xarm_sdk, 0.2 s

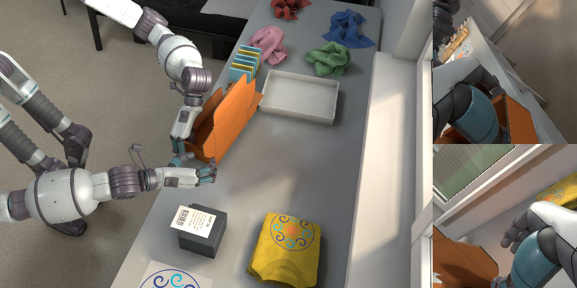R 774 -127 863, 17 91 -38, 98 -18 -1, 53, tips 20 22 153, 30 95 154, 6 95 154. L 685 -17 758, 18 -4 -98, 10 99 -2, 33, tips 21 -30 153, 30 -84 154, 6 -84 155. Base. Camera 1067 -850 1830, -21 63 -75, 95 32 0
right.set_servo_cartesian([774.4, -126.9, 863.1, -178.7, -67.8, 78.2])
right.set_gripper_position(376)
right.move_thumb(20.0, 21.6, 152.9)
right.move_index(29.9, 94.5, 154.3)
right.move_middle(5.9, 94.6, 154.4)
left.set_servo_cartesian([684.6, -17.5, 757.8, -178.9, 10.3, 174.3])
left.set_gripper_position(237)
left.move_thumb(20.9, -30.4, 153.2)
left.move_index(29.8, -83.9, 154.3)
left.move_middle(5.6, -83.9, 154.8)
base.move(0.0, 0.0, 0.0)

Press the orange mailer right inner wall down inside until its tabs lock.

right.set_servo_cartesian([775.2, -126.0, 861.9, -178.6, -67.8, 78.1])
right.set_gripper_position(372)
right.move_thumb(20.9, 21.4, 152.9)
left.set_servo_cartesian([684.6, -16.7, 755.3, -178.8, 10.2, 174.3])
left.set_gripper_position(248)
left.move_thumb(22.1, -28.2, 153.9)
left.move_index(30.0, -83.7, 154.4)
left.move_middle(5.6, -84.0, 154.8)
base.move(0.1, 0.1, 0.0)
